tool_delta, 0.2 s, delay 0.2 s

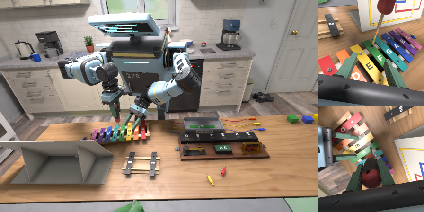R -237 434 655, -1 100 0, -27 0 -96, 32. L -197 566 705, -53 54 -65, -77 0 63, 60. Base. Camera 637, -3 53 85, 100 5 0

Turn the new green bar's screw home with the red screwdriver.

R499501505502501604468 L500500501
